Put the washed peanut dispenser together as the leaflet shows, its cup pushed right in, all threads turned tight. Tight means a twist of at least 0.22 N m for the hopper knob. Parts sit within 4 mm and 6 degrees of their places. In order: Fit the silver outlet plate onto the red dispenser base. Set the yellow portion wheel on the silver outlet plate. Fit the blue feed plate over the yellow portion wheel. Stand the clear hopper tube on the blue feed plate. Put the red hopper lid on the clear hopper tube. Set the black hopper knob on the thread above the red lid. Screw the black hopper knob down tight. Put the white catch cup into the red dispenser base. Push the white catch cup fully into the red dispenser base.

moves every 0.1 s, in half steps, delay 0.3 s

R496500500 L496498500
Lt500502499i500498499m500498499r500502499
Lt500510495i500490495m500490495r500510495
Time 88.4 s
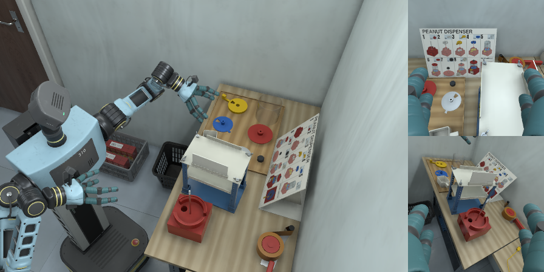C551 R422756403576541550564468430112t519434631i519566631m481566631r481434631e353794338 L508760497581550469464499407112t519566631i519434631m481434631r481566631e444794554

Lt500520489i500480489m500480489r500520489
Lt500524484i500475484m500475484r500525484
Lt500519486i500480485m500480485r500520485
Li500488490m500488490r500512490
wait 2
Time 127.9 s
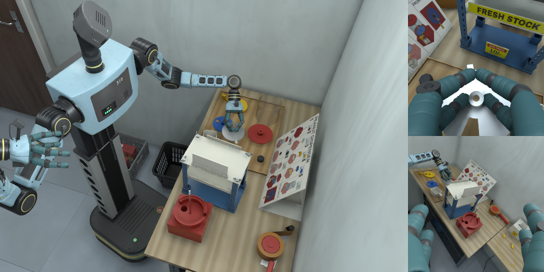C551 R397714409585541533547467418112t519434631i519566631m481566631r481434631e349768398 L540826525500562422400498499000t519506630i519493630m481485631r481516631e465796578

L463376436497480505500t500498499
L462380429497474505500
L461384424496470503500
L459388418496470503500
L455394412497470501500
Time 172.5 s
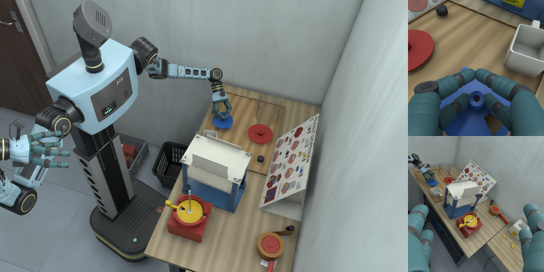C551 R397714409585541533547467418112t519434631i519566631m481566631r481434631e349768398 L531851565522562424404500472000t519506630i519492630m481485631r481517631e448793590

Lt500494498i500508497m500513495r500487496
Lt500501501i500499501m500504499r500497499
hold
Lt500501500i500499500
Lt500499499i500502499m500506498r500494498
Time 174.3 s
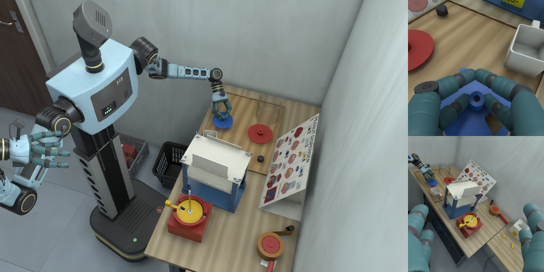C551 R397714409585541533547467418112t519434631i519566631m481566631r481434631e349768398 L531851565522562424404500472000t519505629i519493629m481486630r481516630e448793590

Lt500498499i500503499m500507498r500493498
Lt500494497i500509496m500513495r500487495
Lt500492496i500512494m500516494r500484494
Lt500495498i500508497m500511496r500488496
Lt500501501i500499500m500503499r500496499
hold
Lt500501500
hold
Lt500496498i500507497m500510496r500490496
Lt500492496i500512494m500516493r500484493
Lt500492496i500512494
Lt500499500i500501500m500505498r500495498
Lt500501501i500499501m500504499r500497499
hold
Lm500504499
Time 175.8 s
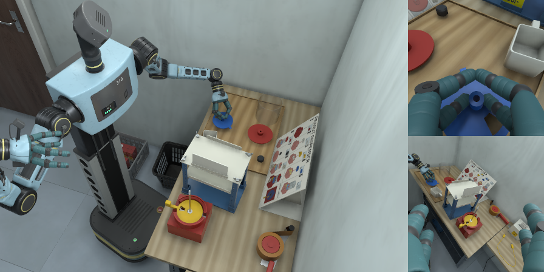C551 R397714409585541533547467418112t519434631i519566631m481566631r481434631e349768398 L531851565522562424404500472000t519505630i519493629m481486631r481516631e448793590

Lt500498499i500503499m500507498r500493498
Lt500494497i500509495m500514495r500487495
Lt500492496i500512494m500516493r500484494
Lt500496498i500506497m500511496r500489496
Lt500501500i500499500m500503499r500496499
hold
Li500499500
Lt500498499i500503498m500507497r500493497
Lt500494497i500509496m500513494r500487495
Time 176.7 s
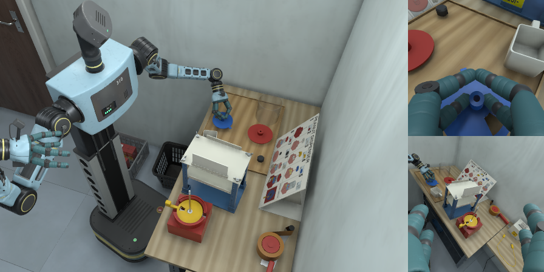C551 R397714409585541533547467418112t519434631i519566631m481566631r481434631e349768398 L531851565522562424404500472000t519505629i519493629m481486631r481516631e448793590

Lt500492496i500512494m500516493r500484493
Lt500495498i500508497m500513495r500488495
Lt500501501i500499501m500503499r500497499
hold
Lr500496499
Li500501499m500505498r500494498
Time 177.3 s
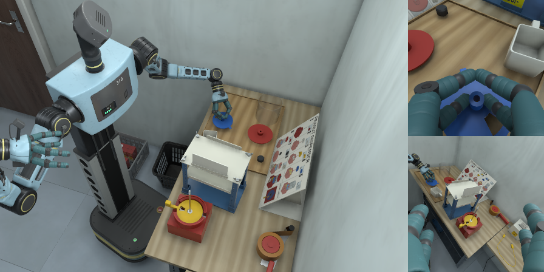C551 R397714409585541533547467418112t519434631i519566631m481566631r481434631e349768398 L531851565522562424404500472000t519505629i519493629m481486630r481516630e448793590

Lt500495498i500507497m500511496r500488496
Lt500492496i500512494m500516493r500484494
hold
Lt500499499i500502499m500506498r500494498
Lt500501501i500499501m500503499r500497499
Lt500501501i500498501
Li500499500m500504499
Lt500498499i500503499m500507498r500493498
Lt500494497i500509496m500513495r500487495
Lt500492496i500512494m500516493r500484494
Lt500494497i500509496m500514495r500487495
Lt500501500i500499500m500504499r500497499
hold
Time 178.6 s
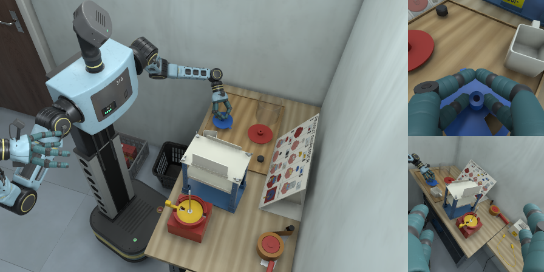C551 R397714409585541533547467418112t519434631i519566631m481566631r481434631e349768398 L531851565522562424404500472000t519505630i519493629m481486631r481516631e448793590

Li500499500
Lt500499500i500501500m500505498r500495499
Lt500495498i500507497m500511495r500488496
Lt500492496i500512494m500516493r500484493
Lt500494497i500509496m500513495r500486495
Lt500501501i500499501m500503499r500496499
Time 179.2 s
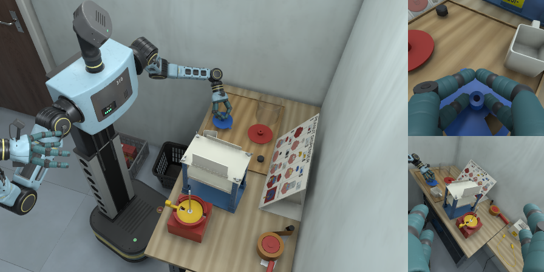C551 R397714409585541533547467418112t519434631i519566631m481566631r481434631e349768398 L531851565522562424404500472000t519506630i519492629m481486631r481517631e448793590

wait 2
Lt500499499i500501499m500505498r500495498
Lt500495497i500508496m500512495r500488495
Lt500492496i500512494m500516493r500484493
hold
Lt500500501i500501500m500505498r500495498
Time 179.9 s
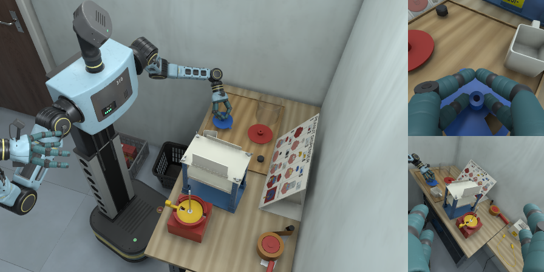C551 R397714409585541533547467418112t519434631i519566631m481566631r481434631e349768398 L531851565522562424404500472000t519506630i519492630m481485631r481517631e448793590

Lt500502501i500498501m500504499r500497499
hold
Lm500504499
Lt500496498i500506497m500510496r500490497
Lt500492496i500512494m500516493r500484494
Lt500492496
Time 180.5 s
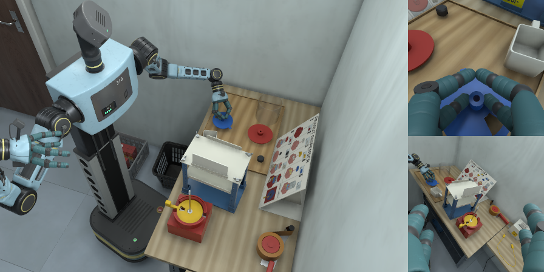C551 R397714409585541533547467418112t519434631i519566631m481566631r481434631e349768398 L531851565522562424404500472000t519507630i519491630m481485631r481517630e448793590

Lt500499500i500502499m500506498r500494498
Lt500501501i500498501m500504499r500497499
hold
Lm500504499
Lt500497498i500505498m500509497r500492497
Lt500493496i500511495m500515494r500486495
Lt500492496i500512494m500516493r500484494
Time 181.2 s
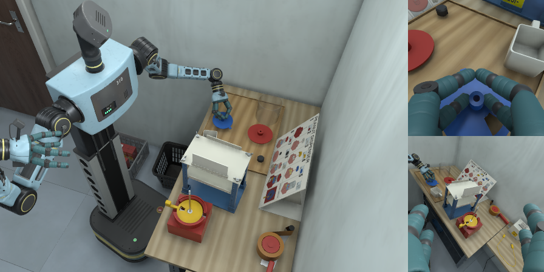C551 R397714409585541533547467418112t519434631i519566631m481566631r481434631e349768398 L531851565522562424404500472000t519506630i519491630m481485631r481516631e448793590

Lt500498499i500504498m500508497r500491497
Lt500501501i500499500m500503499r500497499
Lt500502501
Li500499500r500496499
Lt500499499i500503499m500507498r500493498
Lt500494497i500509496m500513495r500487495
Lt500492496i500512495m500516493r500484494
Lt500494497i500509496m500513494r500486495
Lt500501501i500499501m500503499r500497499
Li500498501
Lr500496499
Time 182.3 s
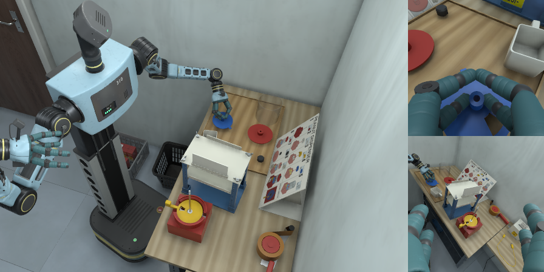C551 R397714409585541533547467418112t519434631i519566631m481566631r481434631e349768398 L531851565522562424404500472000t519505629i519494629m481486631r481516631e448793590

Lt500499499i500501499m500505498r500495498
Lt500495498i500507497m500512496r500488496
Lt500492496i500512494m500516493r500484494
Lt500493497i500510495m500515494r500485494
Lt500501500i500499500m500504498r500496498
Lm500503499r500497499
hold
Lm500505499r500495499
Lt500496498i500507497m500511496r500489496
Lt500492497i500512495m500516493r500484494
Lt500493497i500511495m500515493r500485494
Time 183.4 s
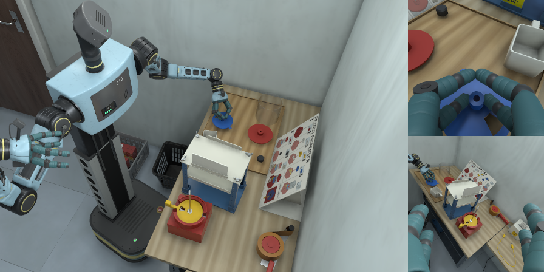C551 R397714409585541533547467418112t519434631i519566631m481566631r481434631e349768398 L531851565522562424404500472000t519506629i519492629m481485631r481517631e448793590

Lt500500501i500500501m500504499r500496499
Lt500501501i500498501m500503499
hold
Li500500499m500505498
Lt500495498i500507497m500511496r500489496
Lt500492496i500512494m500516493r500484494
hold
Lt500498499i500504499m500508497r500492497
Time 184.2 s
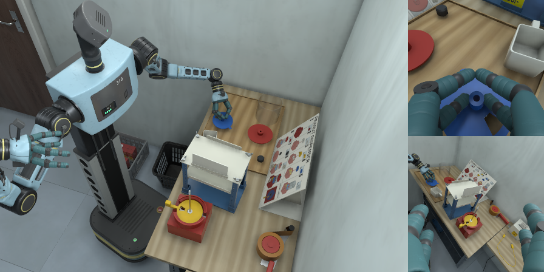C551 R397714409585541533547467418112t519434631i519566631m481566631r481434631e349768398 L531851565522562424404500472000t519506630i519491630m481485631r481517631e448793590

Lt500502501i500499501m500503499r500497499
hold
Lt500501500i500499500
Lt500497498i500504498m500508497r500492497
Lt500493496i500510495m500514494r500486494
Lt500492496i500512494m500516493r500484493
Lt500497499i500505498m500510497r500491497
Lt500501501i500498501m500504499r500497499
hold
Lt500501500
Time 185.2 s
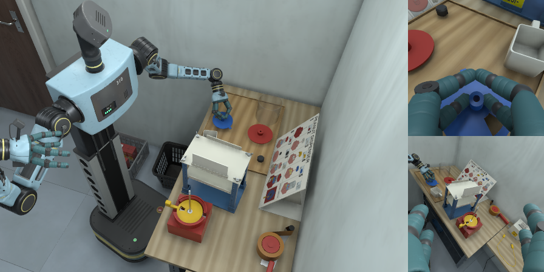C551 R397714409585541533547467418112t519434631i519566631m481566631r481434631e349768398 L531851565522562424404500472000t519505629i519493629m481486630r481516630e448793590

Lt500498499i500504498m500508497r500492498
Lt500494497i500510495m500514494r500486495
Lt500492496i500512494m500516493r500484494
Lt500494497i500509496m500514494r500487495
Lt500501501i500499501m500504499r500497499
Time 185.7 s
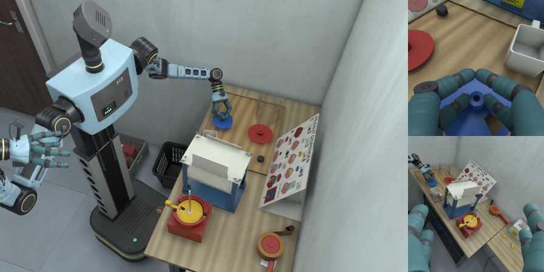C551 R397714409585541533547467418112t519434631i519566631m481566631r481434631e349768398 L531851565522562424404500472000t519506630i519492629m481486631r481516631e448793590

Li500498501
Lt500501501
Lt500499499i500501499m500505498r500495498
Lt500495498i500508497m500511496r500488496
Lt500492496i500512494m500516493r500484494
Lt500494497i500510495m500515494r500485494
Lt500501500i500499500m500504498r500496499
Li500498501m500504499r500497499
Lt500501501
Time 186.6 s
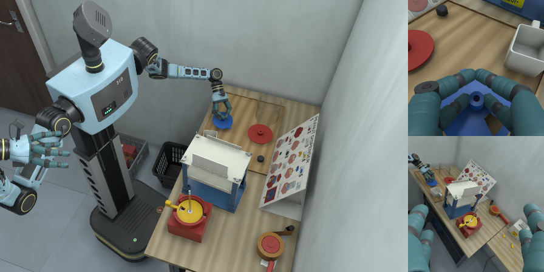C551 R397714409585541533547467418112t519434631i519566631m481566631r481434631e349768398 L531851565522562424404500472000t519506629i519492629m481485631r481516631e448793590

Lt500499500i500501500m500506498r500495498
Lt500495498i500507497m500512496r500489496
Lt500492496i500512494m500516493r500484494
hold
Lt500499500i500503499m500507497r500493498
Lt500502501i500498501m500503499r500497499
hold
Li500499500
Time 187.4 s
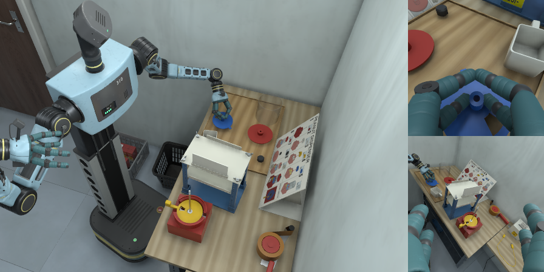C551 R397714409585541533547467418112t519434631i519566631m481566631r481434631e349768398 L531851565522562424404500472000t519505629i519493629m481486631r481516631e448793590

Lt500497499i500505498m500509497r500491497
Lt500493496i500511495m500515494r500485494
Lt500492496i500512494m500516493r500484493
Lt500495498i500508497m500512495r500487496
Lt500502501i500498501m500503499r500497499
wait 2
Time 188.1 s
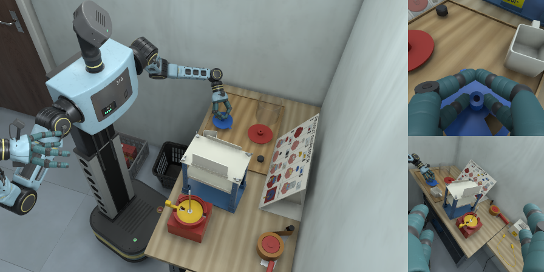C551 R397714409585541533547467418112t519434631i519566631m481566631r481434631e349768398 L531851565522562424404500472000t519505629i519493629m481486631r481516630e448793590

Lt500499499i500501499m500506498r500494498
Lt500494497i500508496m500512495r500488495
Lt500492496i500512494m500516493r500484493
Lt500495498i500508496m500513495r500487495
Lt500501501i500499501m500503499r500497499
Li500498501
hold
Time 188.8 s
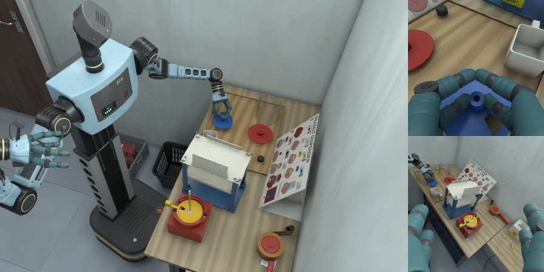C551 R397714409585541533547467418112t519434631i519566631m481566631r481434631e349768398 L531851565522562424404500472000t519505629i519493629m481486631r481516630e448793590

Lt500499499i500502499m500506498r500494498
Lt500495497i500508496m500512495r500488496
Lt500492496i500512494m500516493r500484494
Lt500495498i500508496m500513495r500487495
Lt500501501i500499501m500503499r500497499
Lt500502501
Lm500504499
Lr500496499
Lt500496498i500506497m500510496r500490497
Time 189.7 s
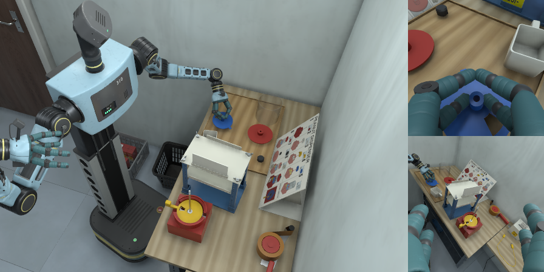C551 R397714409585541533547467418112t519434631i519566631m481566631r481434631e349768398 L531851565522562424404500472000t519506630i519492629m481485631r481517630e448793590

Lt500492496i500512494m500516493r500484494
hold
Lt500498500i500503499m500507498r500493498
Lt500501501i500498501m500503499r500497499
hold
Li500499500
Lt500498499i500503499m500508498r500493498
Lt500494497i500510495m500514494r500487495
Lt500492496i500512494m500516493r500484494
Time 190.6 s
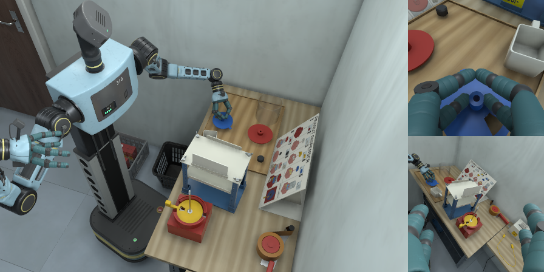C551 R397714409585541533547467418112t519434631i519566631m481566631r481434631e349768398 L531851565522562424404500472000t519506630i519491630m481485631r481516631e448793590

Lt500496498i500506497m500510496r500489496
Lt500501501i500499501m500503499r500496499
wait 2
Lt500499499i500501499m500505498r500495498
Lt500495497i500508496m500512495r500488495
Lt500492496i500512494m500516493r500484493
hold
Lt500500501i500501499m500505498r500495498
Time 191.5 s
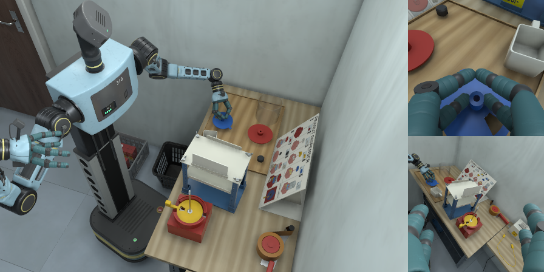C551 R397714409585541533547467418112t519434631i519566631m481566631r481434631e349768398 L531851565522562424404500472000t519506630i519492630m481485631r481516631e448793590

Lt500502501i500499500m500504499r500497499
hold
Lm500504499
Lt500496498i500506498m500510496r500490497
Lt500492496i500511495m500516493r500485494
Li500512495r500484494
Lt500496498i500506497m500511496r500490496
